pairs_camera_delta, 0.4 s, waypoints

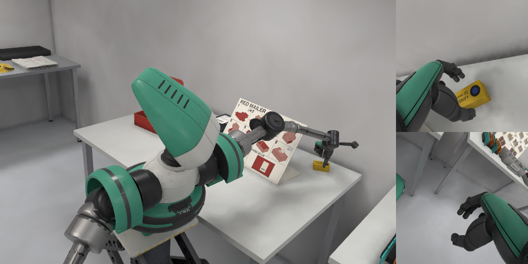R 10 507 772, -6 91 42, 85 -18 50, 40, tips 15 19 124, 24 74 125, 6 74 125, -10 40 66, -22 39 60. L 617 136 1717, -4 82 57, -20 55 -81, 68, tips 15 -5 125, 23 -89 126, 6 -88 126, -10 -41 66, -21 -39 60. Base. Camera 858, 6 -91 -42

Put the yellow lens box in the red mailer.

R: position x=+0 y=+0 z=+0 thumb thumb_x=+0 thumb_y=+0 thumb_z=+0 index index_x=+0 index_y=+0 index_z=+0 middle middle_x=+0 middle_y=+0 middle_z=+0 ring ring_x=+0 ring_y=+0 ring_z=+0 little little_x=+0 little_y=+1 little_z=+0 | L: position x=-2 y=+30 z=+16 rotation rx=-0.1 ry=+0.1 rz=+0.0 grip=+1 thumb thumb_x=+0 thumb_y=+0 thumb_z=+0 index index_x=+0 index_y=+0 index_z=+0 middle middle_x=+0 middle_y=+0 middle_z=+0 ring ring_x=+0 ring_y=+0 ring_z=+0 little little_x=+0 little_y=+1 little_z=+0 | base forward=+0 left=+0 turn_left=+0.0
